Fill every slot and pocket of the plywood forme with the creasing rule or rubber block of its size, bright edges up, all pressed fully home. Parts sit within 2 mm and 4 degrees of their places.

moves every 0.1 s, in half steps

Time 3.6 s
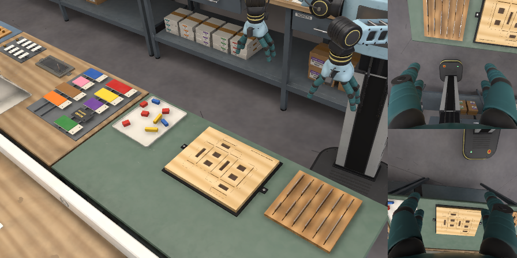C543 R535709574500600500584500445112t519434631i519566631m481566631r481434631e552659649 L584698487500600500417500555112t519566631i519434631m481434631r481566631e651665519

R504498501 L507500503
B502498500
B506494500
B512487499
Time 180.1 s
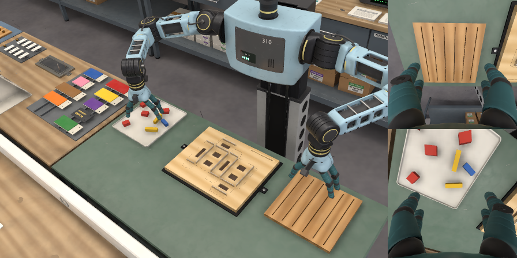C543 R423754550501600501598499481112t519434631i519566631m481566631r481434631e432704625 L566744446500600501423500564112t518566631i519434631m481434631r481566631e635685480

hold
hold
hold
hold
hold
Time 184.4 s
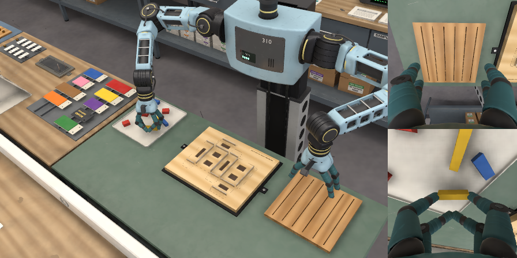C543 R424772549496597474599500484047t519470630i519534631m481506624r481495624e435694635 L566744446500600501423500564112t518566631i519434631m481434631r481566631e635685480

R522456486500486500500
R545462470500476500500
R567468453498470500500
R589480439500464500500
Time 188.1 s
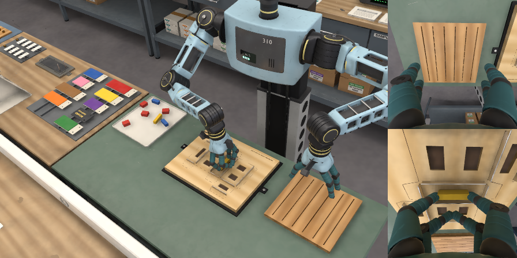C543 R501771492519597488562498579047t519470630i519533631m481506624r481495624e456732566 L566744446500600501423499564112t518566631i519434631m481434631r481566631e635685480

R502504502
R500504502
R500504502
hold
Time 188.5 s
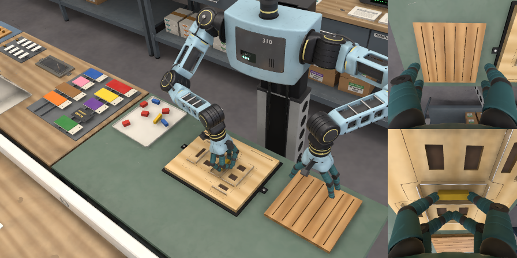C543 R502772492519597488562498579047t519470630i519534631m481506624r481495624e456732566 L566744446500600501423499564112t518566631i519434631m481434631r481566631e635685480

Rt500527492m500487493r500513493
hold
R498502502
hold
R500500502500500500500
hold
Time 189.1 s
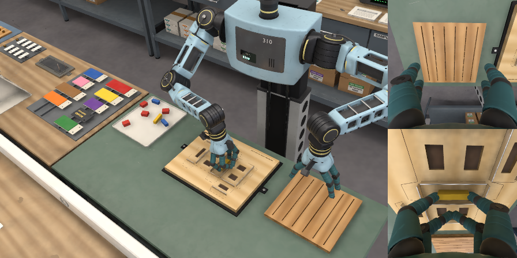C543 R502772492519597487562498578047t519470630i519534631m481506624r481495624e456732565 L566744446500600501423499564112t518566631i519434631m481434631r481566631e635685480

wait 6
Rt500525492i500459483m500488493r500512493
Rt500513497i500479495m500494497r500506497
Rt500499500i500501500m500501500r500499500
Rt500498500i500502500m500502500r500498500
Rt500496500i500504500m500504500r500496500
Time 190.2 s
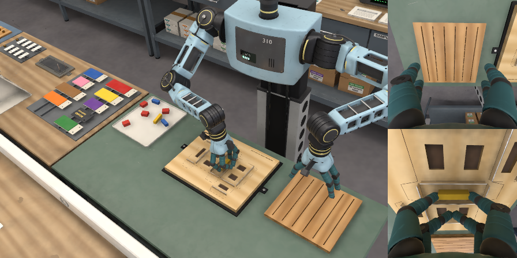C543 R502772492519597487562498578051t519469630i519536631m481507625r481493625e456732565 L566744446500600501423499564112t518566631i519434631m481434631r481566631e635685480

Rt500488501i500510500m500520504r500479504
Rt500484500i500513499m500527505r500473505
Rt500484500i500507500m500526505r500474505
R498500502t500488500i500499500m500518503r500482503
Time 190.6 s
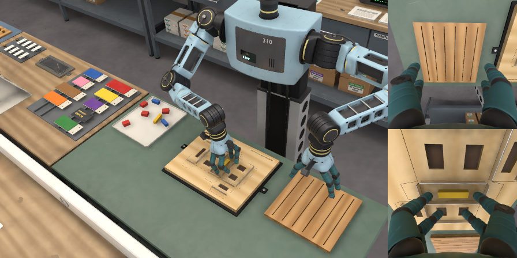C543 R502772492519597487562498578075t519455631i519546631m481530630r481471630e456732565 L566744446500600501423499564112t518566631i519434631m481434631r481566631e635685480

Ri500494500m500510501
Rt500497500m500506501r500494501
Rt500499500r500497500
Rt499500500m500502500
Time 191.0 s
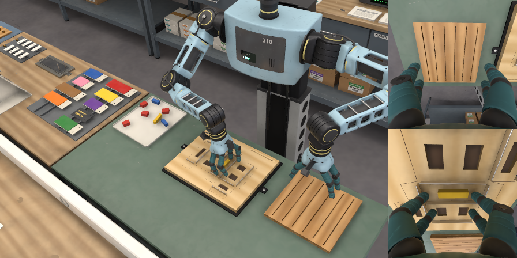C543 R502772492519597487562498578074t519451631i519541631m481540631r481460631e456732565 L566744446500600501423499564112t518566631i519434631m481434631r481566631e635685480

Rt500501500
Rt500502500
Rt500503500
Rt500503500
Rt500503500
Rt500503500
Rt500503500
hold
Rt500502500
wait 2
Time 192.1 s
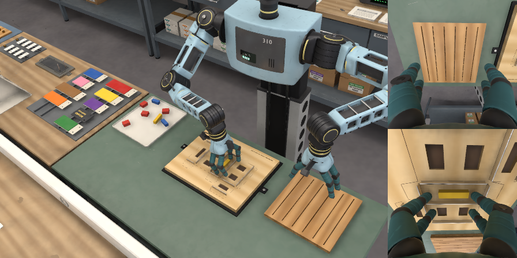C543 R502772492519597487562498578069t518456631i519541631m481540631r481460631e456732565 L566744446500600501423499564112t518566631i519434631m481434631r481566631e635685480

R501484508495502497500
R505470517493504495500
R524470540497504494500t500502500
R539482558505500493500t500503500
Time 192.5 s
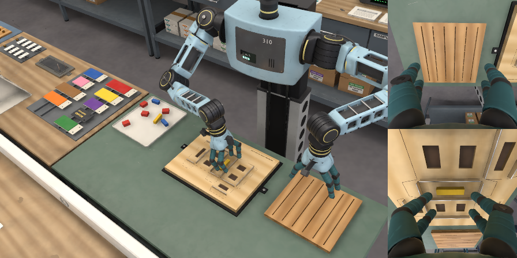C543 R503768494521597484563499577068t518457631i519541631m481540631r481460631e454732568 L566744446500600501423499564112t518566631i519434631m481434631r481566631e635685480

R535496549
R519506527
R506510509
R500512502
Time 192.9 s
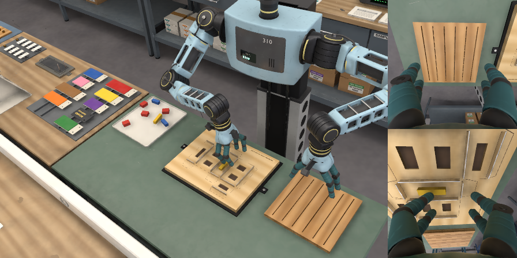C543 R508769500523597487563496578065t518459631i519541631m481540631r481460631e455734570 L566744446500600501423499564112t518566631i519434631m481434631r481566631e635685480

R498508502
hold
hold
hold
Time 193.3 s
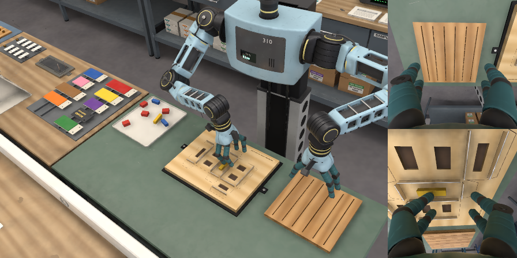C543 R508769500522597487563496578065t518460631i519541631m481540631r481460631e455734570 L566744446500600501423499564112t518566631i519434631m481434631r481566631e635685480

R490490510502498498500t500506501i500494500m500494500r500506500
R479478520502496498500t500512500i500488500m500488500r500512500
R458476538500492498500t500512500i500488500m500488500r500512500
R441484555498490500500t500512500i500488500m500488500r500512500
